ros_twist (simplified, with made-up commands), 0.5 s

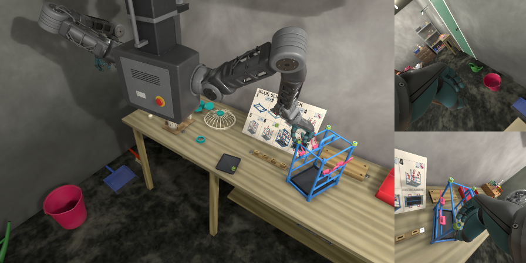R 255 -566 296, 0 1 -100, 54 -84 -1, 29, tips 15 25 124, 24 68 125, 6 69 125, -10 40 66. L 113 522 453, -1 1 -100, 95 -30 -1, 26, tips 15 -26 124, 24 -68 126, 6 -67 125, -10 -40 66. Base. Camera -733 -682 1078, 64 44 -63, 55 -84 -3

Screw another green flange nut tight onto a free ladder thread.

right_twist: {linear: {x: 0.000, y: 0.004, z: 0.000}, angular: {x: 0.00, y: 0.00, z: -0.03}}
right_gripper: {position: 0.012}
right_thumb: {thumb_x: 0.000, thumb_y: 0.016, thumb_z: 0.000}
right_index: {index_x: -0.002, index_y: -0.019, index_z: 0.000}
right_middle: {middle_x: 0.000, middle_y: -0.012, middle_z: 0.000}
right_ring: {ring_x: 0.000, ring_y: 0.000, ring_z: 0.000}
left_twist: {linear: {x: 0.000, y: 0.000, z: 0.000}, angular: {x: 0.00, y: 0.00, z: 0.00}}
left_gripper: {position: 0.027}
left_thumb: {thumb_x: 0.000, thumb_y: 0.000, thumb_z: 0.000}
left_index: {index_x: 0.000, index_y: 0.000, index_z: 0.000}
left_middle: {middle_x: 0.000, middle_y: 0.000, middle_z: 0.000}
left_ring: {ring_x: 0.000, ring_y: 0.000, ring_z: 0.000}
cmd_vel: {linear: {x: 0.000, y: 0.000}, angular: {z: 0.000}}
